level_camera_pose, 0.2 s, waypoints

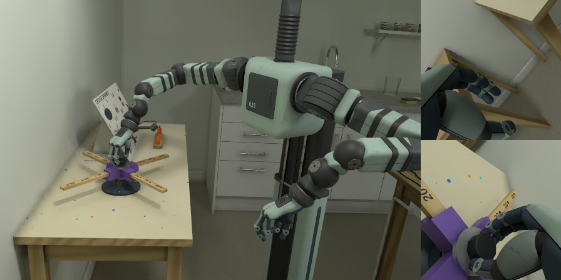R -285 516 1261, 0 100 0, -56 0 -83, 25, tips 11 20 104, 20 58 105, 4 57 104, -9 34 51. L 190 503 810, 2 100 0, 100 -2 4, 34, tips 12 -16 104, 20 -63 106, 5 -63 105, -8 -34 56. Base. Camera 620, 2 31 95, 100 -7 0
R429629565500600500444500417025t500500500i500500500m500500500r500500500 L547626453502600500600498504034t500500500i500500500m500500500r500500500 B500500500

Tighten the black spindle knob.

R429629565500600500416500446011t504511497i499495499m501498499r500500498 L547626453502600500600498504035r500500499
